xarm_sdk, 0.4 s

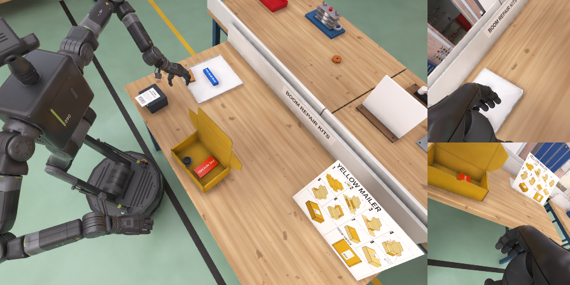R 413 -312 938, 0 4 -100, 90 43 2, 54, tips 15 13 124, 21 81 125, 4 82 126, -13 82 122, -27 84 109. L 344 424 930, 0 0 -100, -92 -38 0, 68, tips 15 -5 125, 21 -89 126, 4 -89 125, -12 -89 122, -27 -91 108. Base. Camera 743 -449 2060, -10 45 -89, 97 25 1
right.set_servo_cartesian([413.2, -311.5, 938.1, 179.0, -1.7, 115.5])
right.set_gripper_position(476)
right.move_thumb(14.8, 12.6, 124.0)
right.move_index(21.1, 81.1, 125.3)
right.move_middle(3.9, 81.7, 125.6)
right.move_ring(-12.5, 82.0, 121.8)
right.move_little(-27.4, 83.6, 109.3)
left.set_servo_cartesian([344.4, 424.0, 930.5, -179.9, 0.1, -67.5])
left.set_gripper_position(606)
left.move_thumb(14.7, -5.3, 124.6)
left.move_index(20.9, -88.7, 125.5)
left.move_middle(3.9, -88.8, 124.9)
left.move_ring(-12.4, -89.3, 121.9)
left.move_little(-27.5, -91.2, 108.4)
base.move(0.0, 0.0, 0.0)

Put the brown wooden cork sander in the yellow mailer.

right.set_servo_cartesian([413.3, -311.3, 938.2, 179.0, -1.7, 115.5])
right.set_gripper_position(480)
right.move_thumb(14.6, 12.6, 123.9)
right.move_middle(4.0, 81.8, 125.4)
right.move_ring(-12.6, 81.9, 121.8)
right.move_little(-27.1, 84.5, 109.3)
left.set_servo_cartesian([347.6, 548.3, 921.5, -180.0, 0.1, -53.0])
left.set_gripper_position(611)
left.move_thumb(14.5, -4.7, 124.6)
left.move_index(21.0, -88.9, 125.5)
left.move_middle(3.9, -89.0, 124.9)
left.move_ring(-12.4, -89.4, 121.9)
left.move_little(-27.4, -91.5, 108.9)
